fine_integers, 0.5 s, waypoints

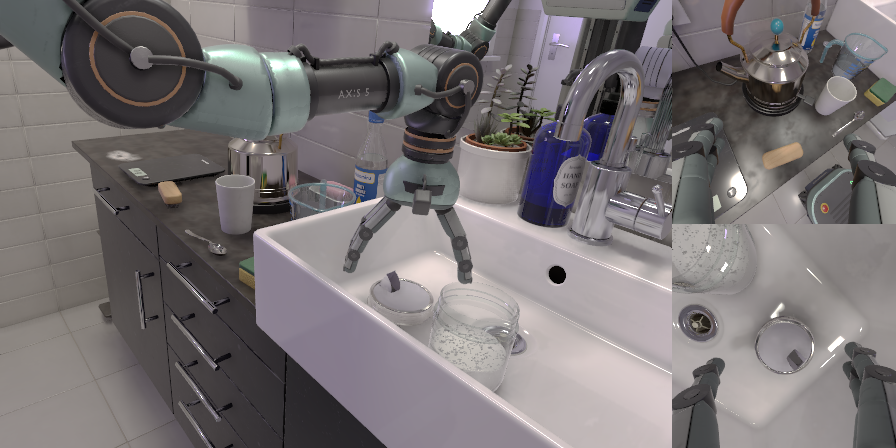R 582 -382 852, -1 2 -100, -70 72 2, 126, tips 0 -75 146, 12 74 147, -12 74 147. L 526 253 921, 51 -42 -75, -56 -83 8, 126, tips 0 75 145, 12 -74 147, -12 -74 147. Camera 138 -742 1156, 60 69 -41, 77 -63 7
58152,-38211,85247,11798,-29085,-381,12610,0,-7493,14557,1151,7365,14673,-1152,7365,14673,52578,25251,92089,26018,-7491,9363,12610,0,7515,14544,1151,-7410,14652,-1152,-7410,14652

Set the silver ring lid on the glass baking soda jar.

58165,-38231,84473,11796,-29089,-374,12610,0,-7487,14559,1152,7360,14675,-1151,7360,14675,52596,25235,91352,26024,-7489,9374,12610,0,7516,14543,1152,-7410,14652,-1151,-7410,14652
